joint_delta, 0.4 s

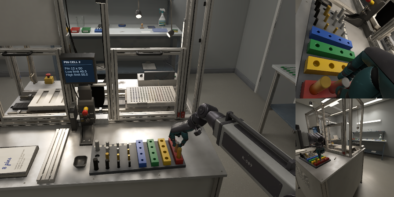R joints 52 88 20 29 -63 -53, 467 -394 981, 0 0 -100, 99 -11 0, 12, tips 14 34 122, 23 60 122, 6 62 123, -8 28 65, -17 31 57. Torso joints 697. Base. Camera 345 495 1718, 26 -83 -49, -95 -31 2

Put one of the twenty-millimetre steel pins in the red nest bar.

R501500500500500499499t500499500i500501500m500501500r500500499l500500499 B500500500
